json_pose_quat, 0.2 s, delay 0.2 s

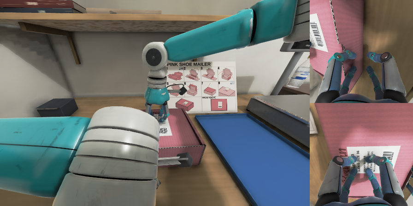R 487 -27 106, 4 0 -100, -71 71 -3, 32, tips 0 -23 123, 22 0 123, 0 23 123, -23 0 123. L 326 24 67, 47 0 -88, -61 -72 -33, 39, tips 0 27 123, 25 0 123, 0 -25 123, -26 0 123. Base. Head -3 29. Camera 166 -4 341, 88 -4 -48, -5 -100 0
{"right": {"position": [0.487, -0.027, 0.106], "rotation": [0.020, -0.382, 0.924, -0.008], "gripper": 0.032, "thumb": [0.000, -0.023, 0.123], "index": [0.022, 0.000, 0.123], "middle": [0.000, 0.023, 0.123], "ring": [-0.023, 0.000, 0.123]}, "left": {"position": [0.326, 0.024, 0.067], "rotation": [0.091, -0.900, 0.362, -0.224], "gripper": 0.039, "thumb": [0.000, 0.027, 0.123], "index": [0.025, 0.000, 0.123], "middle": [0.000, -0.025, 0.123], "ring": [-0.026, 0.000, 0.123]}, "base": [0.000, 0.000, 0.000], "head": [-0.049, 0.498]}

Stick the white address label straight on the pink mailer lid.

{"right": {"position": [0.467, -0.030, 0.102], "rotation": [0.016, -0.395, 0.918, -0.006], "gripper": 0.058, "thumb": [0.000, -0.032, 0.123], "index": [0.038, 0.000, 0.123], "middle": [0.000, 0.038, 0.123], "ring": [-0.039, 0.000, 0.123]}, "left": {"position": [0.328, 0.023, 0.067], "rotation": [0.091, -0.900, 0.362, -0.223], "gripper": 0.041, "index": [0.027, 0.000, 0.123], "middle": [0.000, -0.027, 0.123]}}
